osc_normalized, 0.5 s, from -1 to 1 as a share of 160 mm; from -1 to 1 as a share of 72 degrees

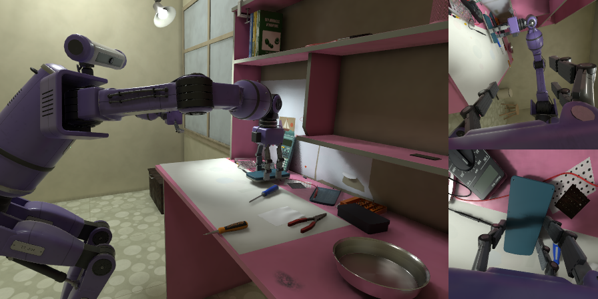R 726 -330 40, -1 0 -100, 3 -100 0, 72. L 546 111 198, 0 -100 0, 0 0 100, 110. Camera 148 -1121 328, 44 87 -21, 89 -45 2

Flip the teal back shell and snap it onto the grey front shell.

[-0.077, -0.002, -0.055, 0.000, 0.000, 0.000, 0.02, 0.000, 0.000, 0.000, 0.000, 0.000, 0.000, -0.71]
